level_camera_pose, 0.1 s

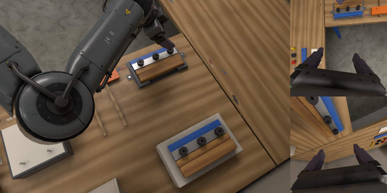R 102 530 448, 59 78 21, -24 -8 97, 92. L -23 445 711, 29 91 -29, -94 21 -27, 94. Base. Camera 1552, 5 93 37, 100 -5 0
R525632362559578521476492597092 L494611428529591471406521473094 B500500500

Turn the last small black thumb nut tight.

done
